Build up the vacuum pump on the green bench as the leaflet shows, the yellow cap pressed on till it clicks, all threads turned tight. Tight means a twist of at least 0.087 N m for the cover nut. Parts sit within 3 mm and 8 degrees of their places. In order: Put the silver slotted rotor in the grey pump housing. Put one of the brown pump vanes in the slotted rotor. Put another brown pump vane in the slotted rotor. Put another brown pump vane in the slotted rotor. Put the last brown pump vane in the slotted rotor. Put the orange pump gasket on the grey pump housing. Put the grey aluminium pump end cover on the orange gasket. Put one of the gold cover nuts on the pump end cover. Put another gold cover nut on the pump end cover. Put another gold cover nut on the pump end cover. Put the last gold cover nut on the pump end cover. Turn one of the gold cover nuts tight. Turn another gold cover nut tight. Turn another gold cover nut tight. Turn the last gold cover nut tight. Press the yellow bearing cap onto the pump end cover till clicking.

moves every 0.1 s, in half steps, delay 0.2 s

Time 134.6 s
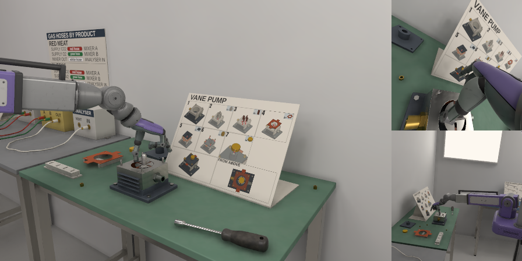C514 R466579486507600504587492549066t516489622i516603618m506537587r491532578l482532570e420528453

hold
hold
R499486496500504500500
R499476494500510500500t498502500
R498478484500534500500t499501500
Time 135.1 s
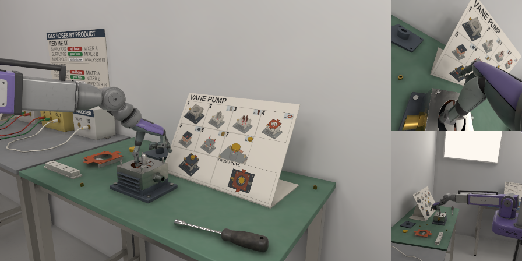C514 R466580486507600504587492549065t515489622i516603618m506537587r491532578l482532570e420528453

R498488472500560502500t501500500
R499496462500582502500
R502498457500590500500
R500498458498592498500
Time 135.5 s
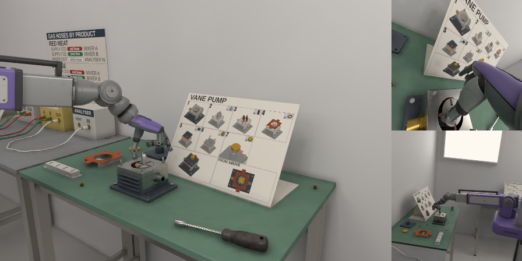C514 R466577482507600502597493524064t514491622i516603618m506537587r491532578l482532570e417525455

R500498458498590498500
R501498464498578498500
R500498472498562498500
R500498484498536498500
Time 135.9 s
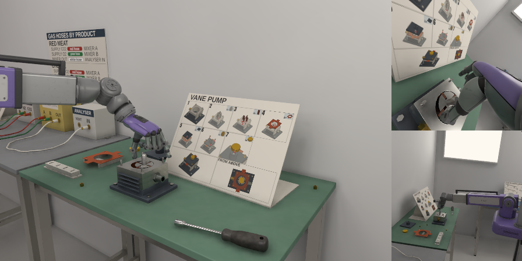C514 R466577476507600499596493473064t515490622i516603618m506537587r491532578l482532570e415525464

R499498492498516498500
R499500496498504500500
hold
hold
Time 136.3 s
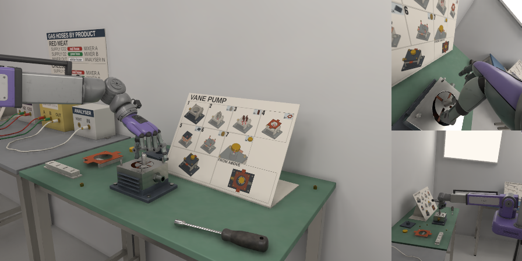C514 R466576472508600496584491447064t515490622i516603618m506537587r491532578l482532570e418525469

R500510498
R502520498498500500500
R502520498
hold
